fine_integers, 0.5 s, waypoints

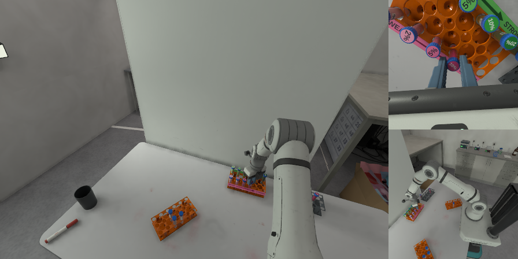R 655 -44 96, 1 0 -100, 56 -83 0, 20. Base. Camera 10 166 872, 81 14 -57, 18 -98 0
65474,-4435,9611,30004,9198,94,2002,0,0,0

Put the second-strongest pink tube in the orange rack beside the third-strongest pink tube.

65493,-4433,9713,30000,9197,117,3620,2,0,0
